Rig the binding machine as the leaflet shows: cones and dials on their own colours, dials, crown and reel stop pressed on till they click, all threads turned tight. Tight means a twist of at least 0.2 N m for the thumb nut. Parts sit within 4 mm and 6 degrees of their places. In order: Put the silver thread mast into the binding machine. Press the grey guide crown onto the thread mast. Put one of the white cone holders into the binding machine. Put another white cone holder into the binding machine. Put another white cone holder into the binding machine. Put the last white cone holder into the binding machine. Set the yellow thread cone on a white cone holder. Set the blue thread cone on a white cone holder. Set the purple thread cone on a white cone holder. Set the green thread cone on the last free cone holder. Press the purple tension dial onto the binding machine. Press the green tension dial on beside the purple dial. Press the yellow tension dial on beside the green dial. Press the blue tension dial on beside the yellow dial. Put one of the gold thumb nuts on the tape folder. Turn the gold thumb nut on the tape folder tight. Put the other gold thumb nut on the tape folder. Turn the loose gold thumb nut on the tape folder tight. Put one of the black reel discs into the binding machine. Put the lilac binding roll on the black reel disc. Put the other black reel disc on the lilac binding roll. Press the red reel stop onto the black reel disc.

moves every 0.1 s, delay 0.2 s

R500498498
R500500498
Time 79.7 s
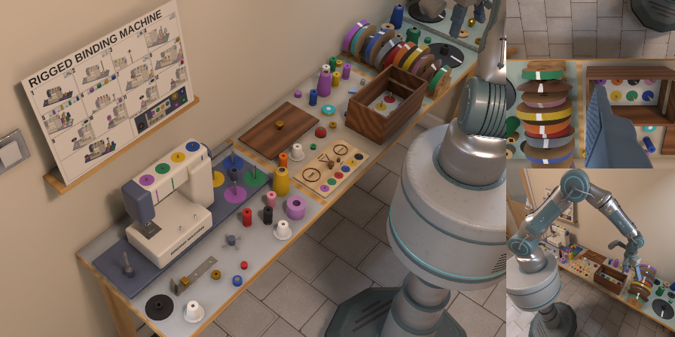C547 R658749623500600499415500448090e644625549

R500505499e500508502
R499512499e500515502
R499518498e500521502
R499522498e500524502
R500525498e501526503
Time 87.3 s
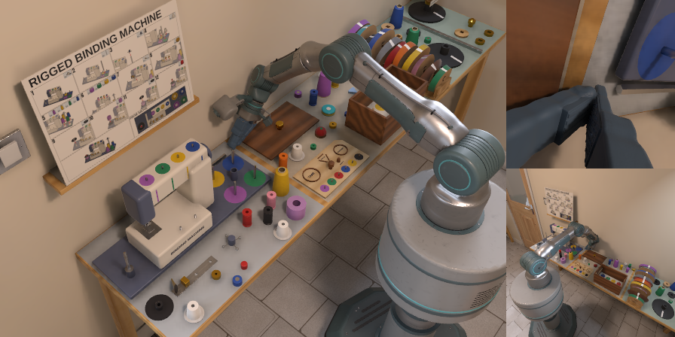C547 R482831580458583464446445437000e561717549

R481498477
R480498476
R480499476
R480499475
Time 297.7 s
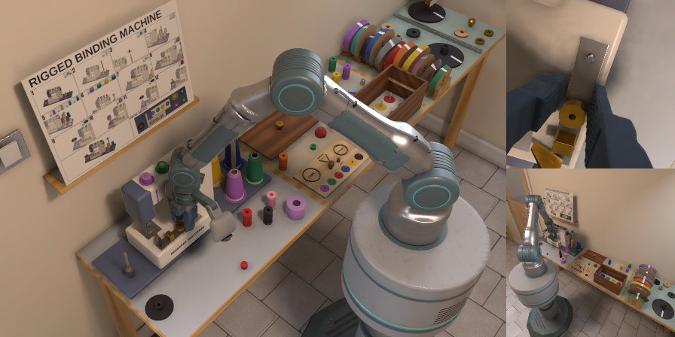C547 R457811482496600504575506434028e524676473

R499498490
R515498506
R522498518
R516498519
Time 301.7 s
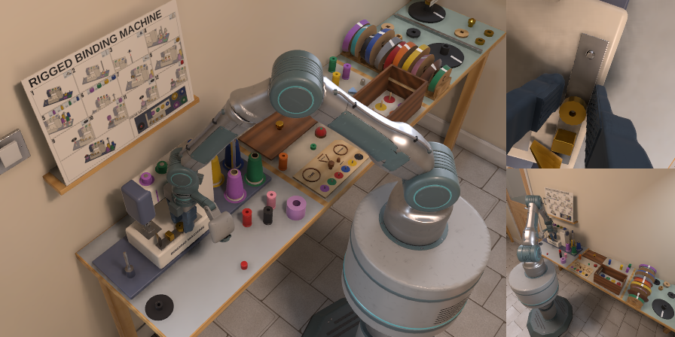C547 R454811479496600504575506434028e522678471

R514498505
R523498518
R518498518
R508498510500500499500
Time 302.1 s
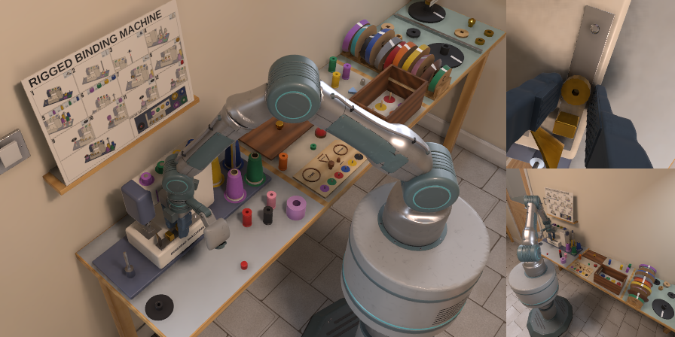C547 R456811479495600505575507435029e524676472

R499499500500495499503
R496499495499490499500
R496499494499487499500
R497498495499487499500
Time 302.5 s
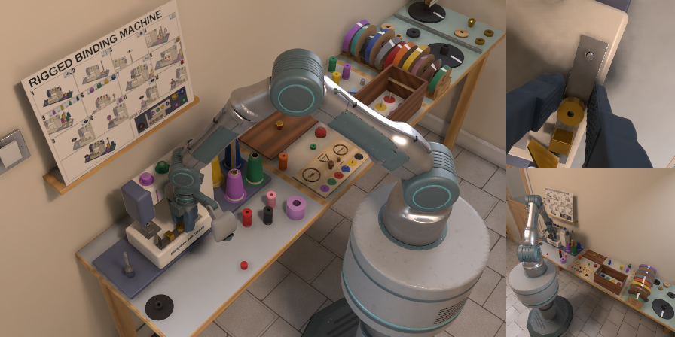C547 R456811481496600504580506440031e524676473

R498499496499487499500
R498499497499488499500
R500499499500492499500
hold
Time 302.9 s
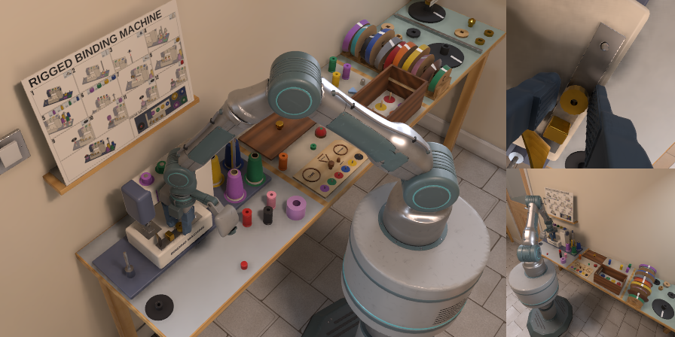C547 R455811480497600502588504454031e523677473

hold
R501499499500500500481
hold
hold
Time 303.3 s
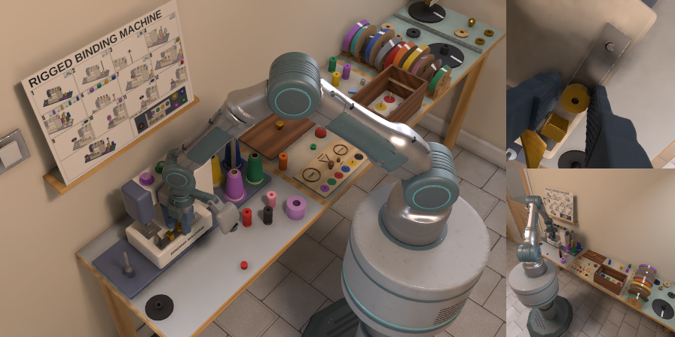C547 R455811480497600502591503458031e523677473

hold
hold
hold
R502498499499504500500
R502498499499508500500
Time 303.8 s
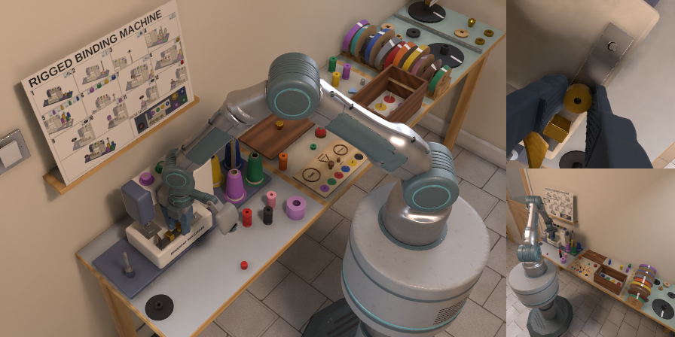C547 R454811480497600502591503458024e523677473

R501499499499510500500
R501499499500510501500
R502499499500509501500
R502499499500507501500
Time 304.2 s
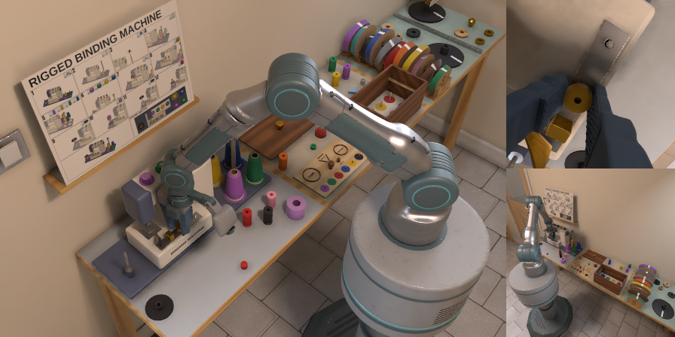C547 R454811479498600502587503451024e522678473

R502499499500505501500
R501498500500500500500
hold
hold
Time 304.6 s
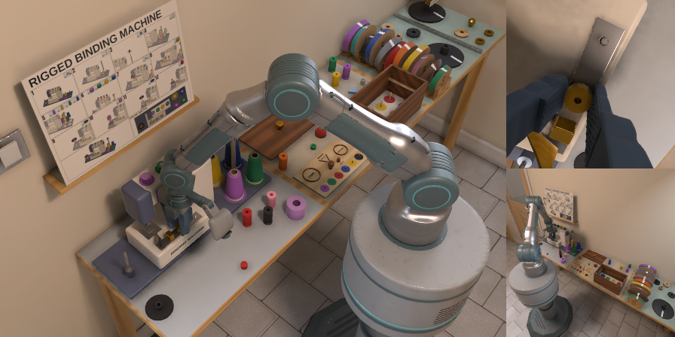C547 R454811479498600502583503444024e522678472

hold
hold
R502499500501503501500
R502499500501507502500
R501499499501511502500
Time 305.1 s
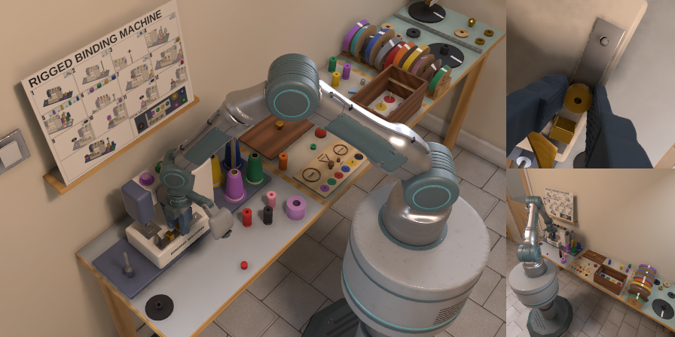C547 R454811479498600501583502445024e522678473

R501499499500512501500
R501499499500508501500
hold
hold
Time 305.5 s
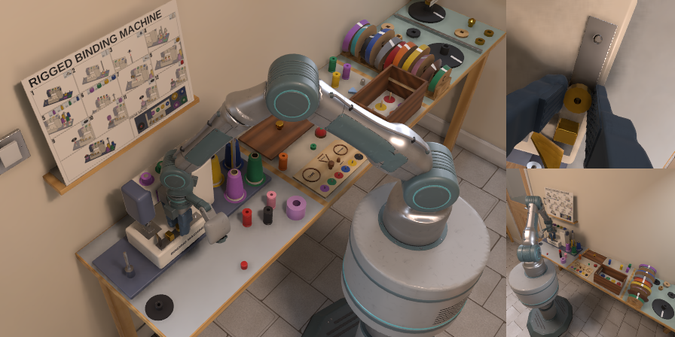C547 R454811479498600502576503435025e522678472

R502499500501502501510
hold
hold
R501498500
R501497500
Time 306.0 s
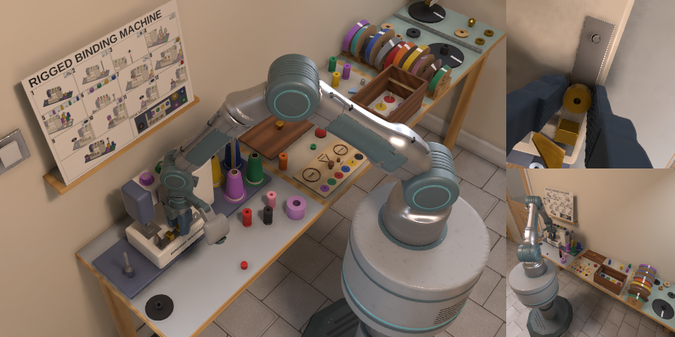C547 R454811479498600503575503434032e522678472

R503492498
R508486498501500501500
R519480502502502502500
R532477510504504503500
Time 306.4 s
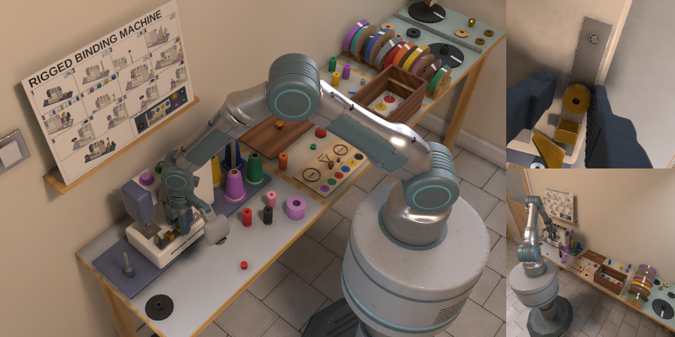C547 R454810479497600503575504434035e523677472

R543480523505506502500
R550485533505507501500
R551490541505508500500
R549491545505508499500
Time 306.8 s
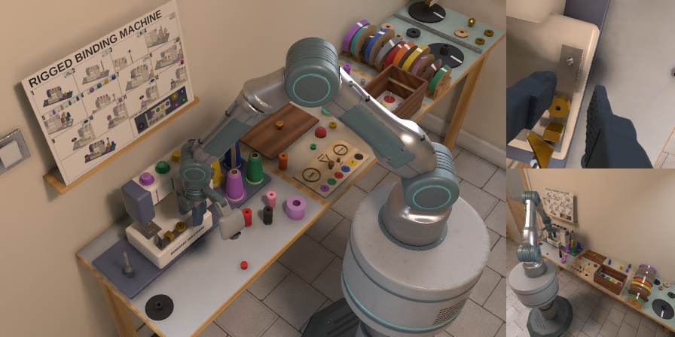C547 R466802483494599508571510430035e533666472

R547493548504508499500
R545494550504508499500
R545494551504509498500
R545495551504509498500
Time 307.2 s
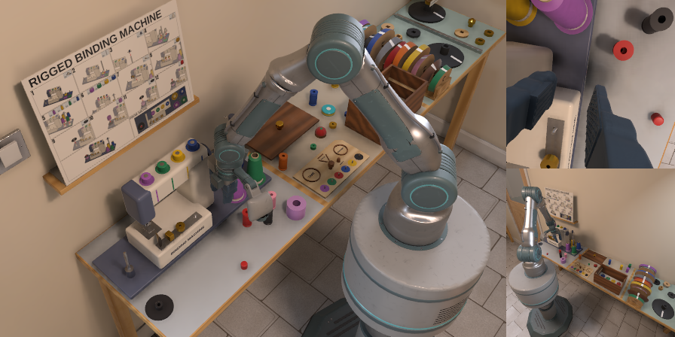C547 R486799501495599515563514424035e543658479

R544497551504509498500
R543498552504509497500
R543501552503508496500
R543504552501508495500
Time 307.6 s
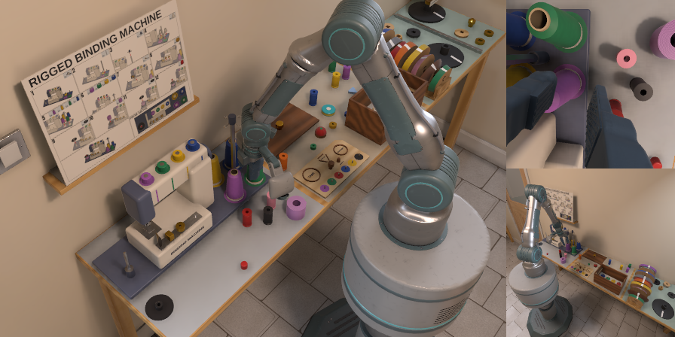C547 R504798521498598519554517417035e552654488

R543508552500508494500
R542511553500509493500
R541513552499508493500
R540513552499508493500
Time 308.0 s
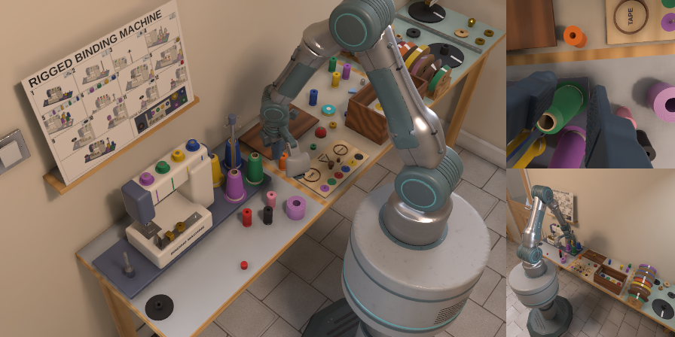C547 R523800545508598520544514411035e557656503

R540513552499508493500
R541513552499508492500
R541513553498508492500
R540513553498508493500
